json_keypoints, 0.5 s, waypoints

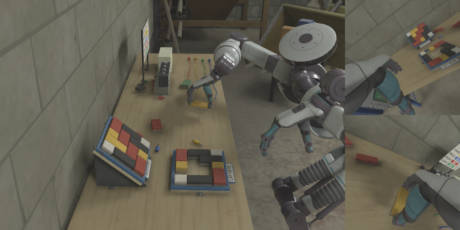R 615 -214 80, 1 0 -100, 87 -50 0, 93, tips 21 2 154, 30 115 155, 6 115 154. L 414 623 291, 0 0 -100, -100 0 0, 119, tips 21 14 152, 30 -130 154, 6 -130 154. Base. Camera 791 1682 914, -1 -90 -43, -100 1 0
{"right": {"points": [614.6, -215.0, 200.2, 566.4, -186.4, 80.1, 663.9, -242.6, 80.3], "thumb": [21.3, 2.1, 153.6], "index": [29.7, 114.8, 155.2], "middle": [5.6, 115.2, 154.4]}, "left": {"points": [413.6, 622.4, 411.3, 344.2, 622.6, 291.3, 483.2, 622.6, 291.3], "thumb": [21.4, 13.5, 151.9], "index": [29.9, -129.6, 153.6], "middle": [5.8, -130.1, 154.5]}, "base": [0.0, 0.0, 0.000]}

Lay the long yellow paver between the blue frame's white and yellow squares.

{"right": {"points": [648.3, -23.0, 219.5, 602.7, -5.2, 99.5, 693.8, -40.6, 99.5], "thumb": [22.4, 23.5, 153.6], "index": [29.7, 102.2, 156.0], "middle": [5.7, 106.4, 153.6]}, "left": {"points": [414.1, 623.8, 410.5, 344.7, 623.9, 290.4, 483.7, 623.9, 290.5]}, "base": [0.0, 0.1, 0.001]}
